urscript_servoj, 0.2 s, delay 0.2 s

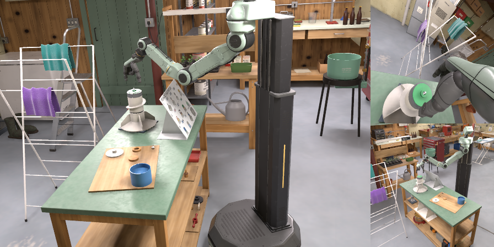R joints 51 51 76 -1 -90 2, 573 -576 335, 0 1 -100, 60 -80 -1, 68, tips 19 -4 149, 20 112 151, 8 53 90, -13 48 80. Torso joints 704. Base. Camera 888 1737 982, -25 -89 -39, -95 30 -7
servoj([0.8842, 0.8893, 1.3212, -0.0156, -1.5746, 0.0392])
rq_move(106)
set_thumb([0.019, -0.004, 0.149])
set_index([0.020, 0.112, 0.151])
set_middle([0.008, 0.053, 0.090])
set_ring([-0.013, 0.048, 0.080])
set_torso([0.704])
set_base([0.000, 0.000, 0.0000])

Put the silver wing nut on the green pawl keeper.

servoj([0.7556, 0.7909, 1.3973, -0.1313, -1.6378, 0.2983])
rq_move(151)
set_thumb([0.019, 0.013, 0.149])
set_index([0.020, 0.101, 0.150])
set_middle([0.008, 0.053, 0.091])
set_base([0.000, 0.000, 0.0001])
